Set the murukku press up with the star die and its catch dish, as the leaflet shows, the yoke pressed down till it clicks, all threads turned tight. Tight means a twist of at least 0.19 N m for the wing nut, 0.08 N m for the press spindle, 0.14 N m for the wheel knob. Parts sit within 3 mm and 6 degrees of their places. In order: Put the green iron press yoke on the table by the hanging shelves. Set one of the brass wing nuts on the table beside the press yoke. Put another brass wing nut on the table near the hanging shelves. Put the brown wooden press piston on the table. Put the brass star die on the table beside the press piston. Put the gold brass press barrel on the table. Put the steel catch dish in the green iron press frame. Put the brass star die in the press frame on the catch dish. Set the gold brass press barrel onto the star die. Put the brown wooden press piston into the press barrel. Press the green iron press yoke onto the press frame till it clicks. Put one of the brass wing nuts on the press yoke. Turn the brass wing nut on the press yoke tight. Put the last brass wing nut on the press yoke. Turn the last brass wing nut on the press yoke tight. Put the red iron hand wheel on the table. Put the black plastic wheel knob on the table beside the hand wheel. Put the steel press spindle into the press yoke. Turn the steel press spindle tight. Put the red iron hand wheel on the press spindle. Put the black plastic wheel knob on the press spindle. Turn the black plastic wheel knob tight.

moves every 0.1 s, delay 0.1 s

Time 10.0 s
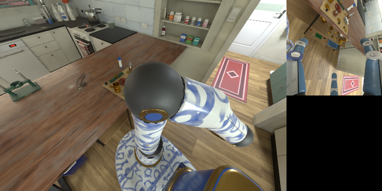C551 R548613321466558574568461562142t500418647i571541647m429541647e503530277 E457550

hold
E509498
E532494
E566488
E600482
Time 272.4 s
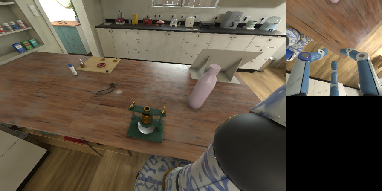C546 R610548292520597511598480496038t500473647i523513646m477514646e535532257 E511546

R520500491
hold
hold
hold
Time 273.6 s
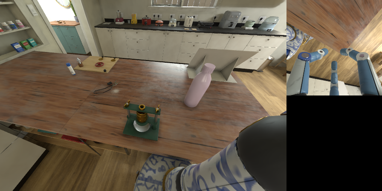C546 R619548287521597510598479494038t500473647i523513646m477514646e542531256 E511546

B492467500
B491464501
B490461501
B489458500
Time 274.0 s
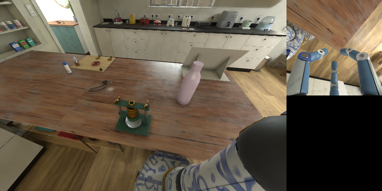C546 R619548287521597510598479494038t500473647i523513646m477514646e542531256 E511546

B488454500
B488452500
B488450500
B487449500
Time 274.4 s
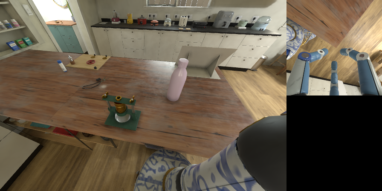C546 R619548287521597510598479494038t500473647i523513646m477514646e539531257 E511546

B487448501
B487447501
B486446500
B486446500
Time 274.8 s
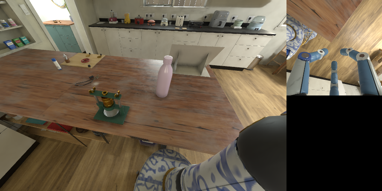C546 R619548287521597510598479494038t500473647i523513646m477514646e539531257 E511546

B487446500
B487447500
B487449500
B487450501
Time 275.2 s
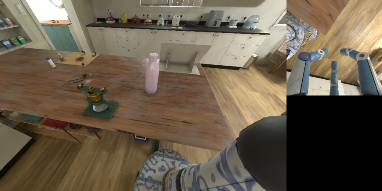C546 R619548287521597510598479494038t500473647i523513646m477514646e539531257 E511546

B488453501
B489455500
B490458500
B490461500
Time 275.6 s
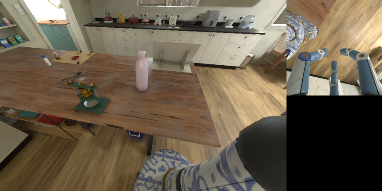C546 R619548287521597510598479494038t500473647i523513646m477514646e540531257 E511546

B491465500
B492468500
B493473500
B494476500
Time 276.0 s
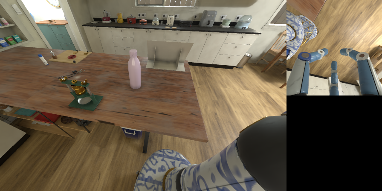C546 R619548287521597510598479494038t500473647i523513646m477514646e542531256 E511546

B495481500
B496485500
B498490500
hold
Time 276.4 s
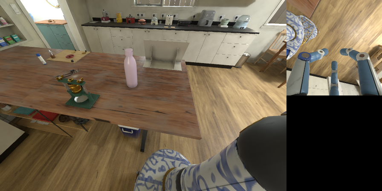C546 R619548287521597510598479494038t500473647i523513646m477514646e541531256 E511546

B500498501
B500497502
B500495504
B500492506
